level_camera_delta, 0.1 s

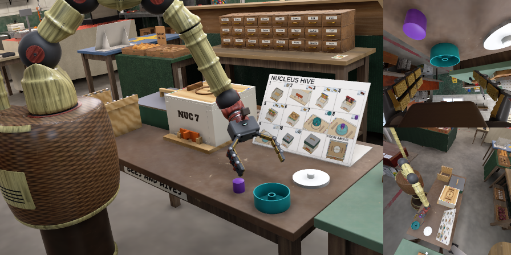R 156 572 1123, 28 61 -74, 94 -2 33, 132. Base. Camera 676, -4 35 94, 99 12 0

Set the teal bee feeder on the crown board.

R505511481496496500500 B500500500
